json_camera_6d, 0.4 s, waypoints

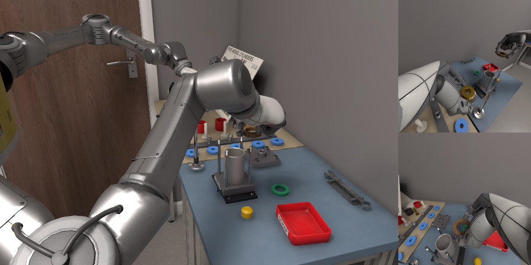R 130 -7 697, -9 47 88, 99 -9 15, 30, tips 13 17 134, 16 76 136, 7 49 68, -12 47 60. L 2 -80 946, -5 96 -26, -99 -2 10, 29, tips 13 -17 134, 16 -75 135, 7 -48 68, -11 -47 60. Base. Camera 500, -2 -91 -42
{"right": {"position": [0.130, -0.007, 0.697], "rotation": [-0.146, -0.878, 0.457, 0.985, -0.087, 0.147], "gripper": 0.030, "thumb": [0.013, 0.017, 0.134], "index": [0.016, 0.076, 0.136], "middle": [0.007, 0.049, 0.068], "ring": [-0.012, 0.047, 0.060]}, "left": {"position": [0.002, -0.080, 0.946], "rotation": [-0.091, -0.263, -0.961, -0.995, -0.024, 0.101], "gripper": 0.029, "thumb": [0.013, -0.017, 0.134], "index": [0.016, -0.075, 0.135], "middle": [0.007, -0.048, 0.068], "ring": [-0.011, -0.047, 0.060]}, "base": [0.000, 0.000, 0.000]}

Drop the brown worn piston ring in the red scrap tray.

{"right": {"position": [0.215, 0.107, 0.662], "rotation": [-0.290, -0.860, 0.420, 0.937, -0.165, 0.308], "gripper": 0.014, "thumb": [0.014, 0.028, 0.133], "index": [0.017, 0.065, 0.134], "middle": [0.007, 0.048, 0.068], "ring": [-0.012, 0.047, 0.060]}, "left": {"position": [0.002, -0.081, 0.946], "rotation": [-0.091, -0.263, -0.961, -0.995, -0.025, 0.101], "gripper": 0.013, "thumb": [0.010, -0.029, 0.132], "index": [0.018, -0.064, 0.133], "middle": [0.007, -0.048, 0.068], "ring": [-0.011, -0.047, 0.060]}, "base": [0.000, 0.000, 0.000]}
